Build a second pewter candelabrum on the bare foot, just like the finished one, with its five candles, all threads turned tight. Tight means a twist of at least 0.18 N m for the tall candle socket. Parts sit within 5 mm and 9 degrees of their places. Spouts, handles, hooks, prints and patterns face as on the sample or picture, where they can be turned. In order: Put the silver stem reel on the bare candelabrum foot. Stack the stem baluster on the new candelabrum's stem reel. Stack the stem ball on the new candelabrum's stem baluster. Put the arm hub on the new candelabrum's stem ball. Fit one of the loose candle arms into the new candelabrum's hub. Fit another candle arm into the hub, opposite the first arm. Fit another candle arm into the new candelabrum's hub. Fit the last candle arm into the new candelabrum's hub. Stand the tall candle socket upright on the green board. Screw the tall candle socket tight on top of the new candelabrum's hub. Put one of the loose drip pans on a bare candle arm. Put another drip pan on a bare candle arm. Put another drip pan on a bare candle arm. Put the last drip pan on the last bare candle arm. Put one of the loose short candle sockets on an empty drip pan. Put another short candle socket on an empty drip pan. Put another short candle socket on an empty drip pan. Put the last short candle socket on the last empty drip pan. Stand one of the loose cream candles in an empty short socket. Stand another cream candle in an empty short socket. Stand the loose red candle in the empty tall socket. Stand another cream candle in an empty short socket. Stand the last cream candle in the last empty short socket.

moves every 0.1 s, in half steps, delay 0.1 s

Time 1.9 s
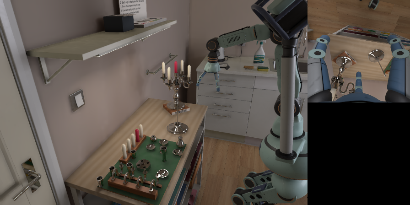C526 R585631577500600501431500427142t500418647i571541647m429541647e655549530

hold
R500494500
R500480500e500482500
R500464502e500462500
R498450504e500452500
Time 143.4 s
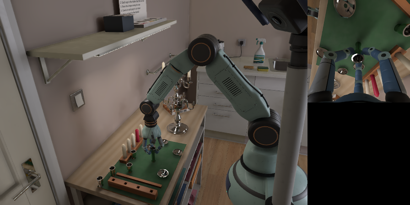C526 R490675475500600500408500539025t500478647i516509647m482510647e543547452

hold
hold
hold
Rm511491494
hold
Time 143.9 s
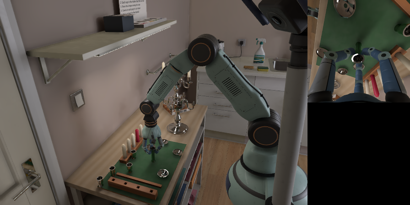C526 R490675475500600500408500539023t500480647i516509646m484511647e543547452

hold
hold
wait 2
R502482500500498500500
R502464502498490502500
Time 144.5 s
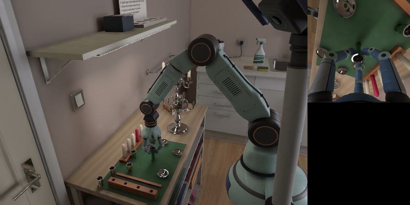C526 R490675475500600500408500539023t500480647i516509646m483510647e543547452

R508450513493474505500
R515440526489458509500i488493494m512491494
R523430539488446513500t500511495i487492493m514490493
R528426548490440515500t500513494i485492492m515489491
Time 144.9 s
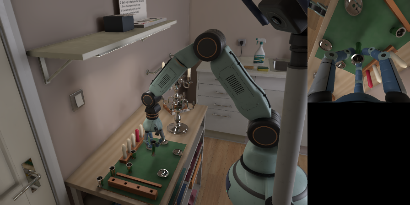C526 R492665478497600495402498522023t500480647i516509646m483510647e550542452

R533424556492436515500i485491492m516488491
R535426561494434517500
R536428565496434518500
R540428569498434516500
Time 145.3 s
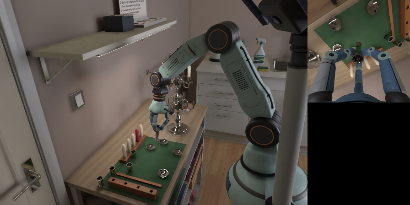C526 R498648489489598486404486476022t500480646i515509646m483510647e562537455

R542430572502436516500
R541432574504438515500
R543436576506440513500
R545438578509442511500
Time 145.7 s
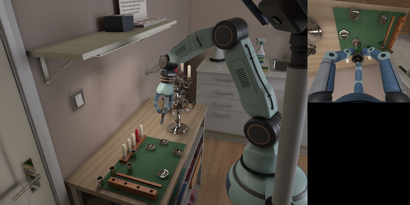C526 R507633505485597480428476435022t500480646i515509646m483510647e568535458

R545442580509444509500
R544446582511446507500
R546452586513446506500
R546458586516448504500
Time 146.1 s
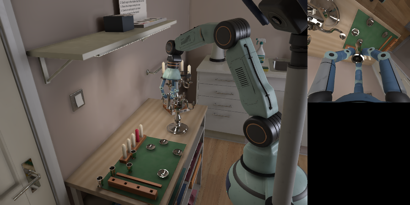C526 R517620522487597481463477410022t500480646i515509646m483510647e571536464

R546470588516450502500
R544486588516454498500
R535508577517460496500
R525530561515466496500
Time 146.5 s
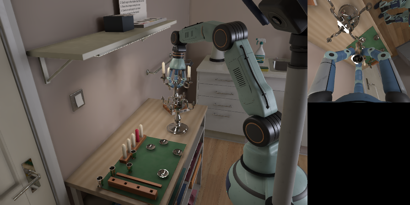C526 R527613541491599488500487401022t500480646i515509646m483510647e572540473

R511548542515470494500
R503558525513474494500
R497550510511480493500
R496536503509486495500
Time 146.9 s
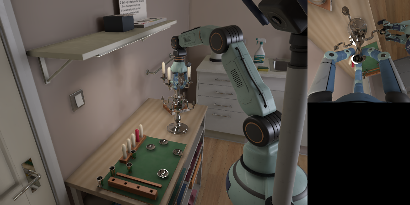C526 R531623552497600496522497403022t500480646i515509646m483510647e570544478

R496518500
R498504498502498500500
hold
hold
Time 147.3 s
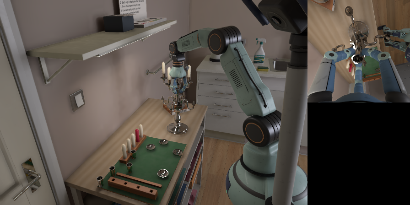C526 R530628552500600500529500404022t500480646i515509646m483510647e569544477

R502500500
R504502499504500502500
R506504497505500505500t500514494i487491493m516488491
R504508497
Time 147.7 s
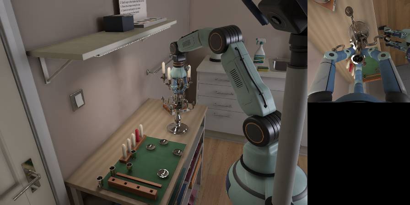C526 R530628552498600502529502404022t500480646i515509646m483510647e569544477

R502508500500500502500
R500510502
R500510502
R500510498
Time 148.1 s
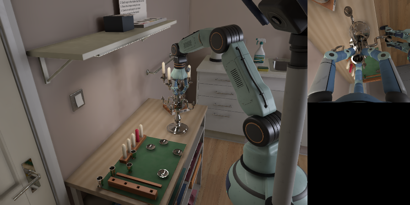C526 R531630552497600502529503404022t500480647i515508646m483510647e570543476

R500510498
R502498500
hold
hold
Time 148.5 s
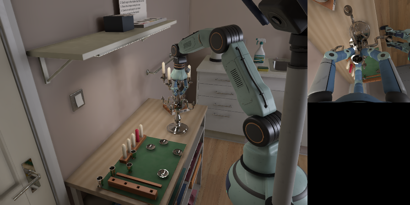C526 R530630552497600502529503404022t500480647i514508646m482509647e570543476

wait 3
R502498500500544500500
R502498500498588502500
R502498500498604502500
R504498502498604502500
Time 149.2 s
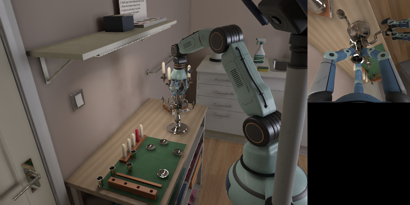C526 R530630552497600502498502400022t500480647i514508646m482509647e570543476

R504498502498606502500
R504498502496606501500
R504500502496608501500
R504500502498606500500
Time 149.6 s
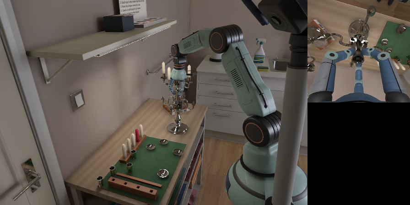C526 R530630552497600502428499430022t500481646i515509646m482511647e570543476

R504498500498606500500
R506498503498606502500
R506498503496606501500
R506498501496606501500
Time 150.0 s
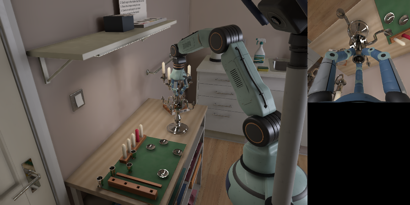C526 R530630552497600502400497501022t500482646i516509647m483511647e570543476

R506498501498606502500t499512494i486491492m516485490
R506498501498608502500t499512494m516484489
R506498501498606502500
R506498501496606501500
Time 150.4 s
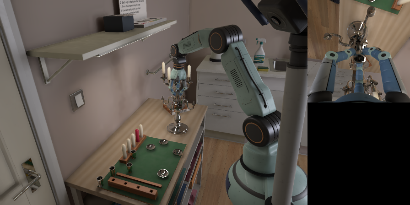C526 R530630552497600502429496571023t500482646i517509647m484512647e570543476

R506498499496606501500t499512494i483493491
R504498499496606500500
R504498499498608500500
R504498500498608502500
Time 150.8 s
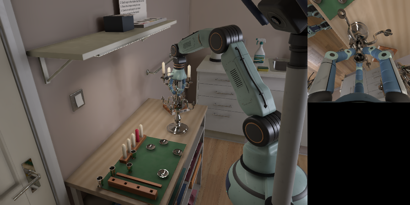C526 R530631552497600501499499600022t500482646i518508647m485510646e570543477

R506498499498606502500
R506498499496606501500i481494491m514486491
R504498499496606501500
R504498499498606502500
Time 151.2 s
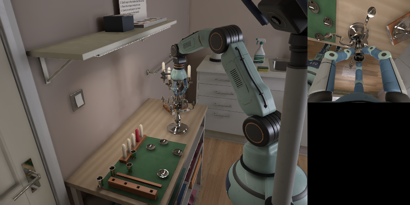C526 R530631552497600502570501571022t500480646i518508647m485509646e570543477

R504498499498606500500
R504498499496606501500i481496492m513488492
R504498500496606501500
R504496499498606502500
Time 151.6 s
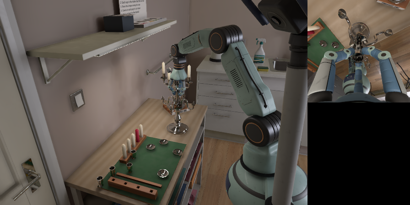C526 R530631552497600502600503500022t500480646i517507646m484508646e570543477

R504498499498606502500
R502498498498598502500
R502498500498562500500i484495492m516491491
R502498500498524500500
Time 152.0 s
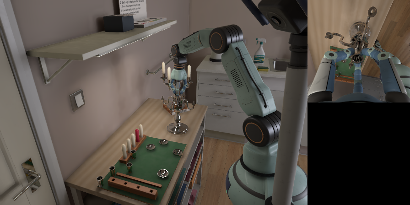C526 R530631552496600502573504432022t500479647i515509646m482507647e570543476

hold
hold
Rt500511495i489495494m513494493
R502498498500498500500t500504498i496498498m505498498
R502498498500496500500t500499500i501501500m499500500
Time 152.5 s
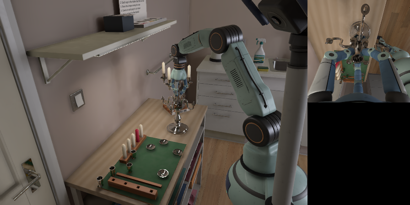C526 R530631552497600502565503424023t500479647i514509646m482507647e570543477

R502498498502488500500t500497500i503502500m497501500
R502498500502452498500t500496500i503502500m497502500
R502498500502412498500
R500500500502394498500
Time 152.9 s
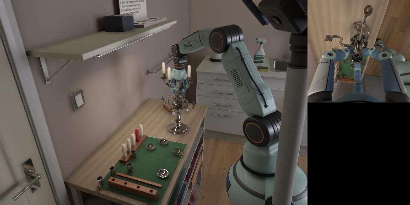C526 R531630552497600502577504437029t500475647i517510646m479508647e570543476

R500500500502390498500t500501500i503501500m499502500
R500500500504388499500
R500500500504390499500m500502500
R500500500502388498500i501501500
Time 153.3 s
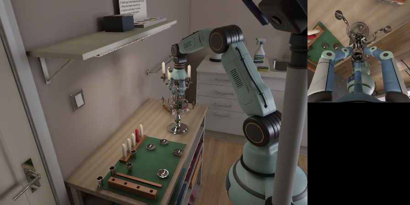C526 R531630552497600502599503512033t500475647i520511646m478510647e570543476

R500500500502388498500
R500500500502390498500m501501500
R500500500502390498500
R500500500502390498500
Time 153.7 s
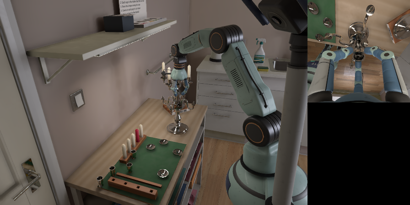C526 R531630552497600502558500582033t500475647i521512646m478511647e570543476

R500500500502390498500
R500500500502388498500
R500500500502388498500i500499500
R500500500502388498500
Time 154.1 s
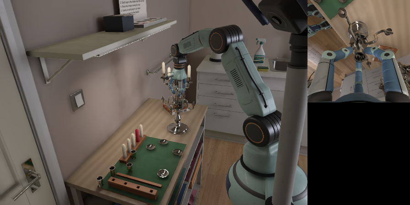C526 R531630552498600502480498598034t500475647i521513646m479512647e570543476

R500500500502390498500i500499500
R500500500502390498500
R500500500502388498500
R500500500504390500500
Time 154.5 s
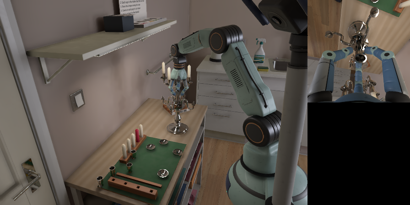C526 R531630552498600502414497550034t500475647i521512647m479512647e570543476

R500500500504390500500
R500500500502390498500
R500500500502390496500
R500500500504388499500
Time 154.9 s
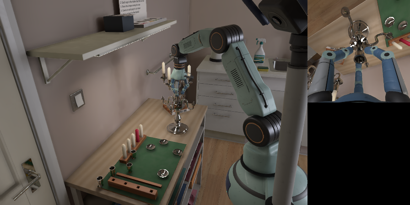C526 R531630552497600502404498471034t500475647i521512647m478512647e570543476

R500500500504388499500
R500500500502390498500
R500500500502390498500m501500499
R500500500504388499500
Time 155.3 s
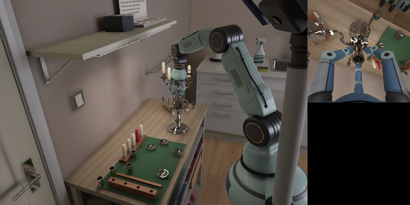C526 R531630552497600502457501410034t500475647i521512647m478512647e570543476

R500500500504396499500
R500500500502434500500
R500500500500476500500
hold
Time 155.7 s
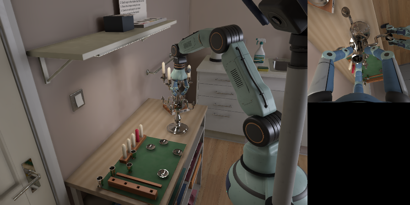C526 R531630552497600502525503403033t500475647i521512647m479512646e570543476

hold
R500500500500502500500t500506500i496498500m504498500
hold
R500500500500504500500t500506500i496498500
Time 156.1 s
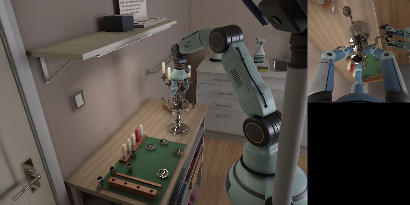C526 R531630552497600502526503403032t500477647i521512647m480512646e570543476

Rt500500499i496497500m499500500
R502500500500504500500i496497500
R502500500500512500500i496497500
R500500500498548500500i495498500
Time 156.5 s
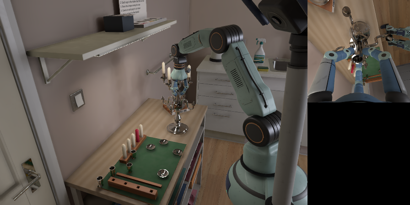C526 R531630552497600502523503403026t500478647i516509647m480512647e570543476

R500500500498588502500i499500500m501499500
R500500500498606502500t500505498i493497496m507495497
R500500500498610502500t500510496i487493492m514492494
R498500500496610501500t500513495i483491490m518489491
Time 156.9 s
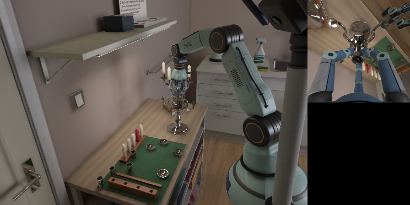C526 R531630552497600502469501405025t500479646i514507647m480513647e570543476

R500498502496610501500t500510496
R500498504498612502500i483493491
R501498504498612502500i483493490m515486491
R501498504498612502500i482494490m513486491
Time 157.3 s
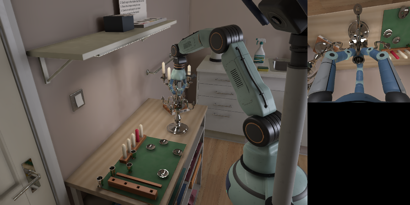C526 R530631552497600502409498458021t500483645i515506646m483514646e570543476

R503498504498612502500m513485491
R503498504498610502500
R505498505498610502500
R507498505496612501500i481495490m512485492
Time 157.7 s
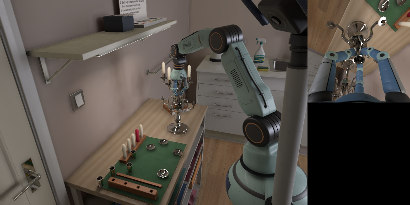C526 R530631551497600502408497539021t500483645i515506646m483514646e570543476

R507498505496612501500
R508498503498610502500
R508498503498612502500
R508498501498612502500i480496490
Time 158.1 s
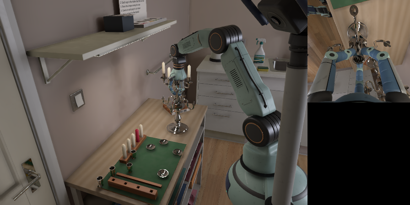C526 R530631552497600502466497594022t500482645i515506647m483514646e570543476

R508498501496612501500
R508498499496610501500
R508500499496612501500
R508498499498612500500
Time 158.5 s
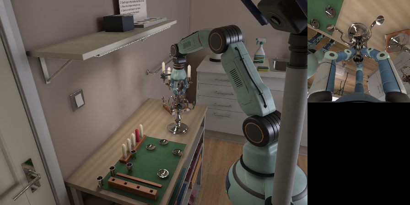C526 R530631552497600502546500589022t500482646i515506646m483513646e570543477

R506498497498610500500
R506498497496610501500
R507498495496610501500
R505498495496612501500t501511495i480497490m512488493
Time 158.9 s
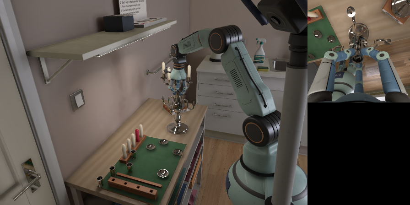C526 R530631553497600502597503526022t500481646i514506646m482511646e570543477

R505498493498612502500
R503498492498610502500
R501498492496602501500
R501496494496564500500t501512494i482498491m514491493
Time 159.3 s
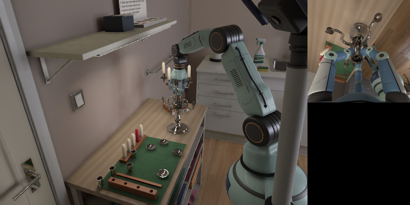C526 R531631553497600503584504446022t500480646i513506646m481510646e570543476

R499496494498524500500
hold
hold
R500498498500500500500
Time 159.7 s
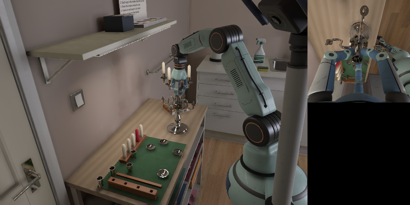C526 R531631553497600502565504424021t500480646i513506646m481510646e570543477

hold
Rt501512495i484496491m515490492
hold
R500500498500500500500
hold
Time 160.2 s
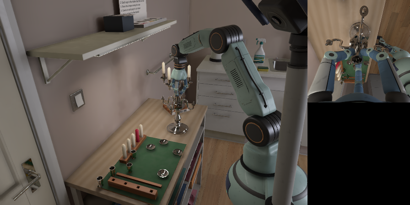C526 R531631553497600502564504423021t500481646i512506646m480511646e570543477

Rm516491492
hold
R500500500500500500500
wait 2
Ri485495492m517491492
hold
R500498498500498500500t500506497i492497496m510495496
R499498494500496500500t500501500i499500500m501499500
